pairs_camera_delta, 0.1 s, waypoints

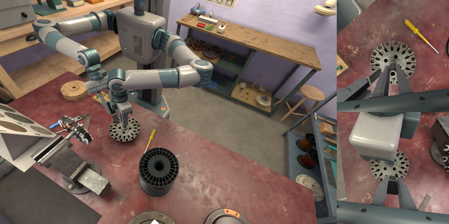R -285 -11 788, 22 86 46, -79 43 -43, 25. L -222 49 780, -12 65 75, 56 67 -49, 18. Base. Camera 747, 13 -65 -75

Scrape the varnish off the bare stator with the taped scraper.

R: position x=+8 y=-6 z=+8 rotation rx=-0.3 ry=+3.6 rz=+4.2 grip=-9 | L: position x=-1 y=+0 z=+0 rotation rx=+4.6 ry=-24.0 rz=-27.6 grip=-18 | base forward=+0 left=+0 turn_left=+0.0
